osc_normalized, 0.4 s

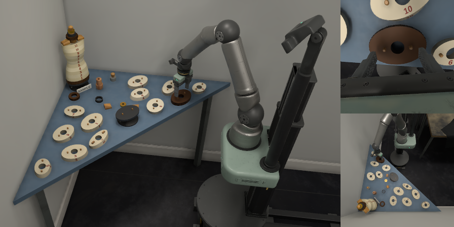R 358 -301 60, 0 0 -100, -56 -83 0, 82. Base. Camera 352 1249 1364, 3 -72 -69, -99 -9 6

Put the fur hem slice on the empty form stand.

[-0.003, -0.006, -0.160, 0.000, 0.000, 0.000, -0.49, 0.000, 0.000, 0.000]
